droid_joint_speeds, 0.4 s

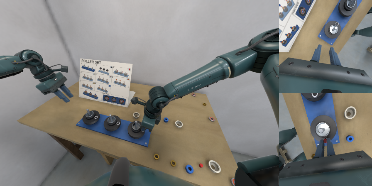R joints 115 31 -127 124 -89 48 24, 365 -77 78, 9 19 -98, 90 -43 0, 10. L joints 105 49 -107 73 -64 84 -74, 539 297 172, -3 -27 -96, -100 9 0, 28. Torso joints 331. Base. Camera 115 -14 491, 78 -12 -61, -16 -99 0

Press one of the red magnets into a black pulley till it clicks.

[-0.03, -0.01, -0.02, -0.01, -0.04, -0.02, 0.02, 1.00, 0.00, 0.00, 0.00, 0.00, 0.00, 0.00, 0.00, 0.75, 0.000, 0.000, 0.000, 0.000]
